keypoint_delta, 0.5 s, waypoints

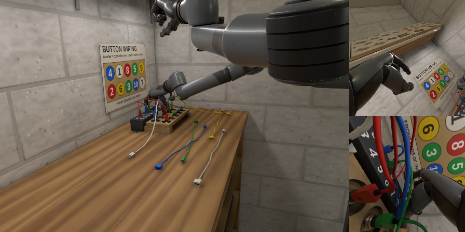R -107 291 1307, -8 80 60, -96 -22 15, 40, tips 14 8 119, 27 86 120, 6 43 77, -13 40 66. L -39 -64 816, -46 57 68, 31 82 -48, 12, tips 16 -27 124, 25 -66 125, 6 -44 75, -13 -40 67. Base. Camera 1226, -1 27 96, 100 2 0

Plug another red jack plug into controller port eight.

R503491493512504496489498501t509488500i500500500m500501499r500500500 L499501502501503497498496502i500500500m500500501r500500500 B500500500
